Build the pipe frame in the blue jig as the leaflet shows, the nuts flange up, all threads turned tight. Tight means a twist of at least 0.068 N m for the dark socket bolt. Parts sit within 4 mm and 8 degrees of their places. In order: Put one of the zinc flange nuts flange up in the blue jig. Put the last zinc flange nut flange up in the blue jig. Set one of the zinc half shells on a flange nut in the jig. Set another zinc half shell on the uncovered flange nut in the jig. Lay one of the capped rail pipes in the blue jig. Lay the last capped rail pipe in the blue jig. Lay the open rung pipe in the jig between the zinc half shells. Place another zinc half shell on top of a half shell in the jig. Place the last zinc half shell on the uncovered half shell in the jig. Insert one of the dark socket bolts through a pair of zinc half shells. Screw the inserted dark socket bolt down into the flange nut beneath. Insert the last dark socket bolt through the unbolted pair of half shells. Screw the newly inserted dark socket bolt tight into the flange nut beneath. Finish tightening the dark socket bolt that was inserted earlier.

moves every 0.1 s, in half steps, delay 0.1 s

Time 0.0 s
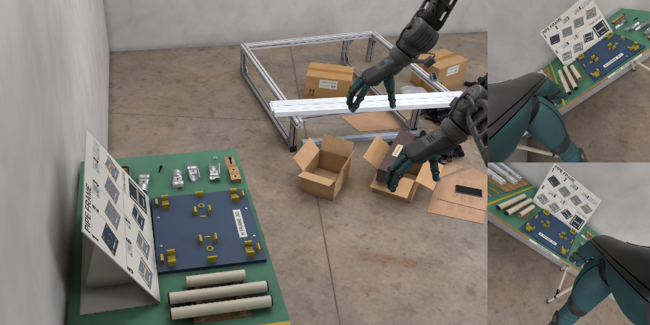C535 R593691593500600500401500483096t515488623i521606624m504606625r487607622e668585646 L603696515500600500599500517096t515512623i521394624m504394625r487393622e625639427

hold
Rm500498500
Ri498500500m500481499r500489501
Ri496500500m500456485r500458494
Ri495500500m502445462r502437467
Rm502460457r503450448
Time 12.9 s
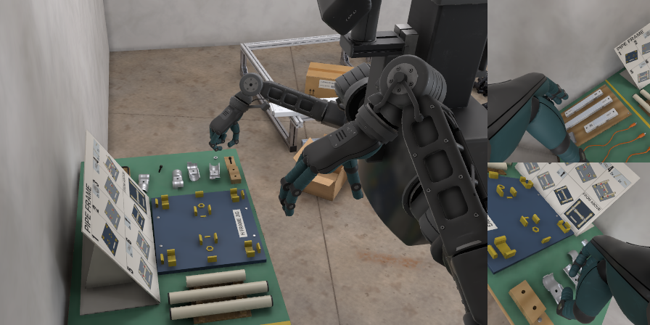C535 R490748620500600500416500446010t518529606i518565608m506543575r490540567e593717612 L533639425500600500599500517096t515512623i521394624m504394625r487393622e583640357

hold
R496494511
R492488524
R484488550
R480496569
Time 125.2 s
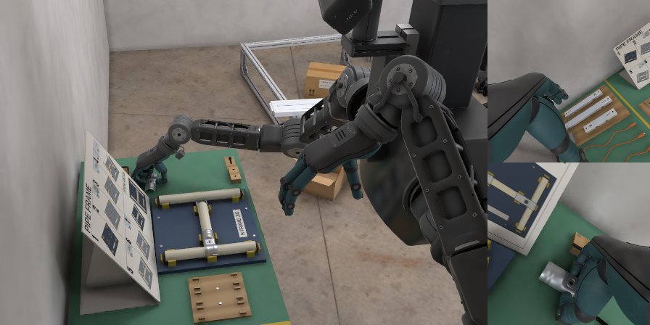C535 R432773606500600499400500495016t517524607i517567608m506544574r490540566e545723599 L533639425500600500599500516096t515512623i521394624m504394625r487393622e583640357

Rt500502499i500497499
Rt500503498i501494498m500500497r500500497
hold
Rt501504498i501494498m500500497r500500497
Rm500500497r500500497
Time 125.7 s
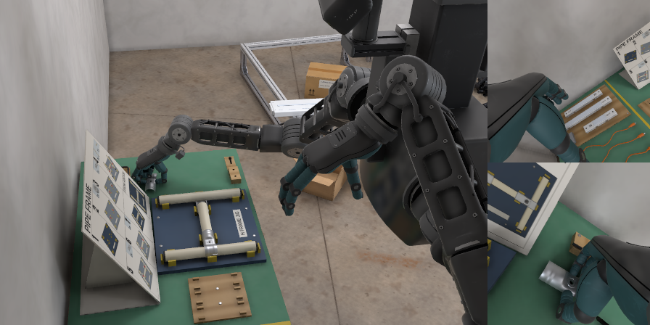C535 R432774606500600499400500495014t517525606i517566608m506544571r490540563e545723599 L533639425500600500599500516096t515512623i521394624m504394625r487393622e583640357

Rt500504499m500500497
Rm500500497r500500497
hold
Rm500500497r500501497
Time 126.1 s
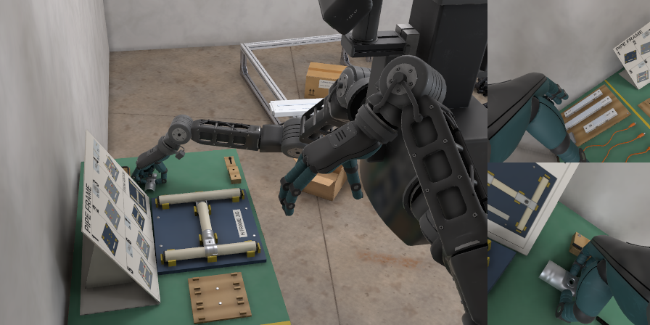C535 R432773606500600499400500495014t517526607i517566608m506544567r490540559e545723599 L533639425500600500599500516096t515512623i521394624m504394625r487393622e583640357

hold
R500488500m500500497r500501498
R500472500
R509448494m500501498r500501499
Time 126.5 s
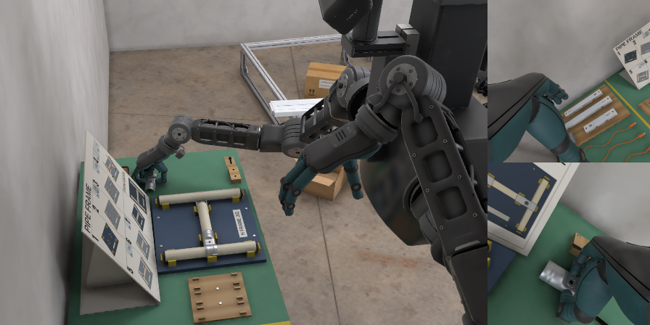C535 R432771606500600499400500495014t517526607i517566608m506544564r490542557e545723599 L533639425500600500599500516096t515512623i521394624m504394625r487393622e583640357

R522432486
R545438468500498498500
R570462449498492498500
R588486436496490499500
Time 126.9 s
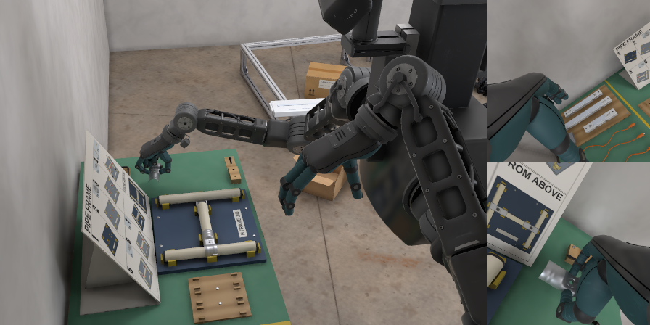C535 R440760600500600499400500493015t517526607i517566608m506545563r490542556e553724603 L533639425500600500599500516096t515512623i521394624m504394625r487393622e583640357

R595498430496490499500
R596500432496490499500
R594500432496490499500
R590502435496490499500
